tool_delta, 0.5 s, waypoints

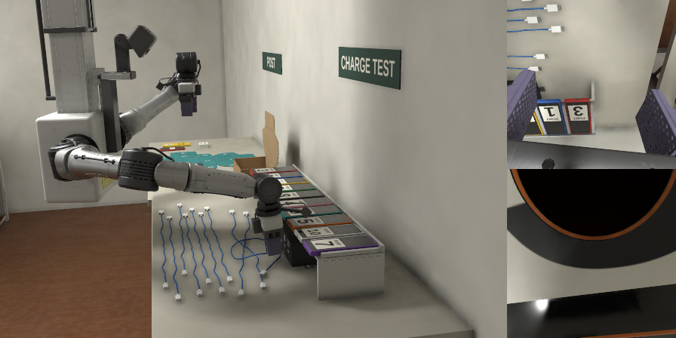R 36 569 1478, 10 99 2, 17 0 -99, 16. L -241 265 2090, 0 100 0, 5 0 100, 94. Base. Camera 613, -1 23 97, 100 3 0

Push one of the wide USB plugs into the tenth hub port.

R516499502500500499484 L500500500 B499500500
